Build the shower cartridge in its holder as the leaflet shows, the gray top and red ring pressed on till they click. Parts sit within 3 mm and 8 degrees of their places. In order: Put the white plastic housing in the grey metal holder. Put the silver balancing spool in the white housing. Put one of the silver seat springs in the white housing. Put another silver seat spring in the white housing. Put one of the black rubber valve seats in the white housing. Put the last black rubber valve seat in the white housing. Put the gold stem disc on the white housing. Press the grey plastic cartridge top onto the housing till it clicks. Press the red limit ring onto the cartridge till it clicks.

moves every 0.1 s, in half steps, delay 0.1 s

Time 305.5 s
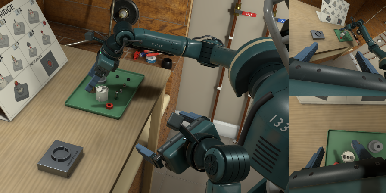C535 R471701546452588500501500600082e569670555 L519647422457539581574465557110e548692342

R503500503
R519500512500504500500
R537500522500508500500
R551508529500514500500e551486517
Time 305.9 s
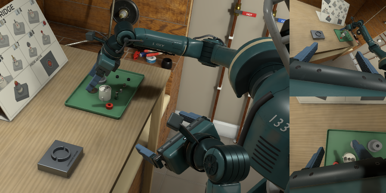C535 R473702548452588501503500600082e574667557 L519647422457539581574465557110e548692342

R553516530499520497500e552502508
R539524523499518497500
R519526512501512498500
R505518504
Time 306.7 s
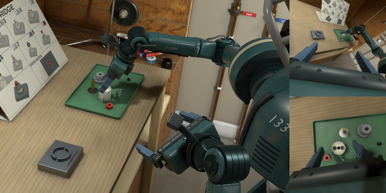C535 R483707553454588508516500599082e582669558 L519647422457539581574465557110e548692342

R501524498500500500476
R500530500
R500528500500500500478
R500526500
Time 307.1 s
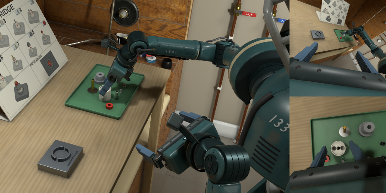C535 R483712553454588508516500599055e582671557 L519647422457539581574465557110e548692342

R500520500500500500493
R500512500
R500506500
hold
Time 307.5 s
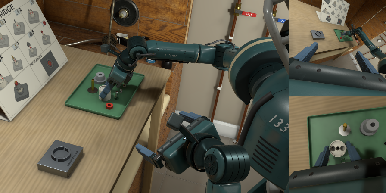C535 R483715553454588508516500599048e582673556 L519647422457539581574465557110e548692342

hold
R500500500500500500487
hold
hold
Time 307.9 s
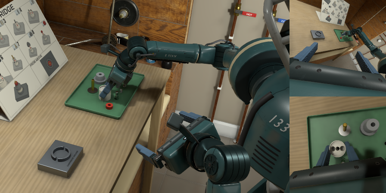C535 R483715553454588508516500599042e582673556 L519647422457539581574465557110e548692342

hold
R500500500500500500493
R500500500500500500504
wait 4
R497480495
R495460484
R488452454
R480456420
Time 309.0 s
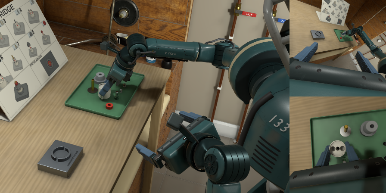C535 R482710551454588508516500599042e580670557 L519647422457539581574465557110e548692342

R473466401
R471478394
R472488392
R471492390499498502500
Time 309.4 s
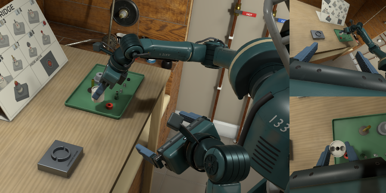C535 R477704529454589508516499599042e567674552 L519647422457539581574465557110e547692342

R471492390
R471492390
R470492391
R470494391
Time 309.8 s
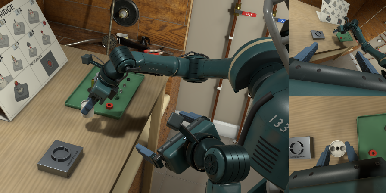C535 R470702506454588508516500599042e551682540 L519647422457539581574465557110e547692342

R469496393e430504437
R467500395499498502500e432484449
R466504403e439474455
R470506417e448478454
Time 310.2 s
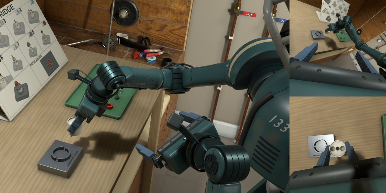C535 R463702483453588507515500599042e536680527 L519647422457539581574465557110e547692342

R477504440
R484504463
R493502483
hold
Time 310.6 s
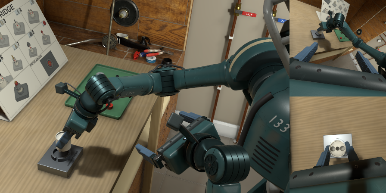C535 R459703472453588507515500599042e531679521 L519647422457539581574465557110e547692342

R500500500
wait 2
R496506501
R492510499
R494514498
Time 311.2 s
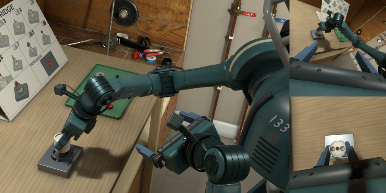C535 R458704472453588507515500599042e531680520 L519647422457539581574465557110e547692342

R498512499
R500512500
R500512500
R500512500
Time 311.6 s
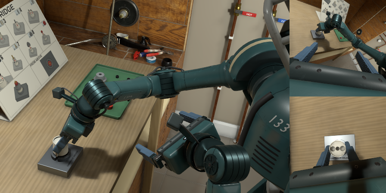C535 R458707471453588507515500599042e531681520 L519647422457539581574465557110e547692342

R500510500
hold
R500506500501500498500
hold
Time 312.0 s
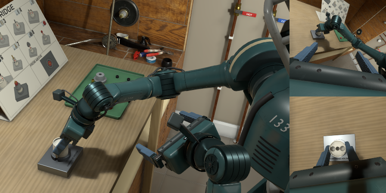C535 R457708472453588507515500599042e532681520 L519647422457539581575465557110e547692342

hold
R501502498
R501506498
R500510500
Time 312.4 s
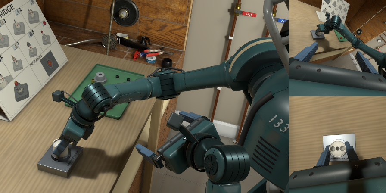C535 R458709472454588507515500599042e532681520 L519647422457539581574465557110e547692342

R500510500
hold
hold
R500502500500500500512
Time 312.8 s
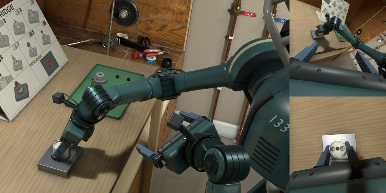C535 R458710472454588507515500599042e532682520 L519647422457539581574465557110e547692342

hold
hold
hold
R500498500
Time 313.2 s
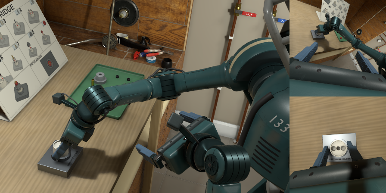C535 R458710471453588507515500599053e532682520 L519647422457539581574465557110e547692342

R504482499
R514462502
R526450525
R536452552500502500495
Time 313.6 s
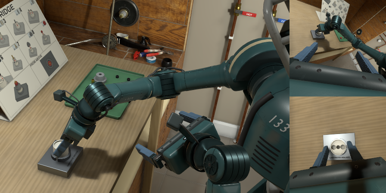C535 R460705472453588507515500599054e532680523 L519647422457539581574465557110e547692342

R542472579500506500500
R541492595499510497492
R538502603499510497500
R538504603500510500496
